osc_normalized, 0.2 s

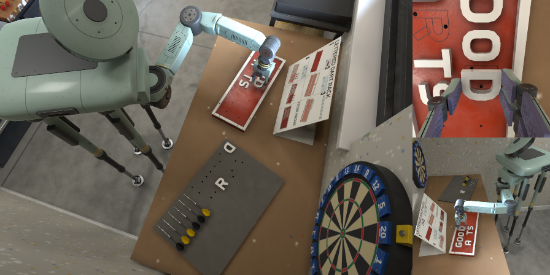R 724 93 61, 0 0 -100, 79 -61 0, 49. Base. Camera 406 -584 1096, 2 37 -93, 99 -11 -3

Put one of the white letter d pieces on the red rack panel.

[0.001, 0.002, -0.024, 0.000, 0.000, 0.000, 0.41, 0.000, 0.000, 0.000]
